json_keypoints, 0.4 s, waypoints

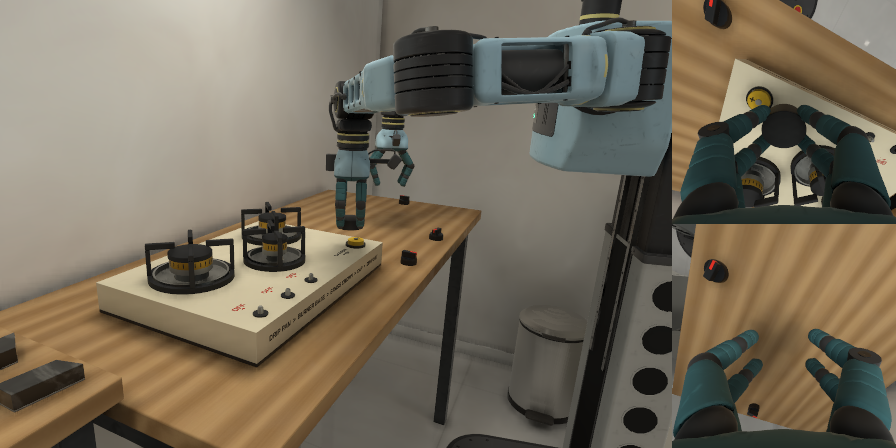R 428 -278 134, 0 1 -100, 97 25 0, 51, tips 18 -34 131, 19 33 131, -19 33 131, -19 -33 131. L 458 100 123, -1 1 -100, -17 98 1, 26, tips 19 21 130, 19 -21 131, -19 -22 131, -19 22 131. Base. Camera 296 956 361, 21 -94 -28, -97 -22 3
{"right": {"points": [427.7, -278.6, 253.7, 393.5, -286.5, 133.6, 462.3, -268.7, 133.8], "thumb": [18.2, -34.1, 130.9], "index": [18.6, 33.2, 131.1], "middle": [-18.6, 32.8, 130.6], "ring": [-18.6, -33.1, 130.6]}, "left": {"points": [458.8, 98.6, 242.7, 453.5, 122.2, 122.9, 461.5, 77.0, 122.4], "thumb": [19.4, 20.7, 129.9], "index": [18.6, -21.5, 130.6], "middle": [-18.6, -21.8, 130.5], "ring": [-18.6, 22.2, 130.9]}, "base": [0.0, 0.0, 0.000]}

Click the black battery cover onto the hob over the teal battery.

{"right": {"points": [415.3, -390.4, 263.7, 379.3, -390.8, 143.9, 450.4, -389.5, 143.6], "thumb": [18.2, -33.9, 130.9], "index": [18.6, 33.4, 131.1], "middle": [-18.6, 33.1, 130.6], "ring": [-18.6, -32.7, 130.5]}, "left": {"points": [462.4, 61.9, 235.1, 459.2, 77.5, 115.2, 464.6, 47.0, 115.1], "thumb": [18.8, 5.1, 124.1], "index": [19.6, 4.5, 118.7], "middle": [-17.6, 4.1, 118.6], "ring": [-17.6, -5.7, 118.0]}, "base": [0.2, 0.1, 0.000]}
